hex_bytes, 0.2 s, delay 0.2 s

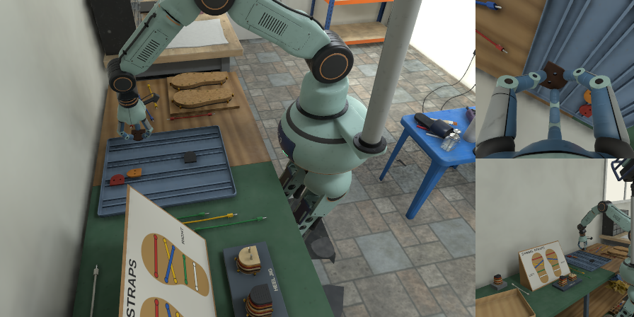R -342 708 874, -7 98 20, 16 20 -97, 33, tips 0 -24 146, 22 12 146, -21 12 146. Base. Camera 797, 0 69 73, 100 0 0

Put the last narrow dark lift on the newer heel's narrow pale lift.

90296E6E87CC80B948DF380081A7F47E07ED7E781A7F37ED800800800
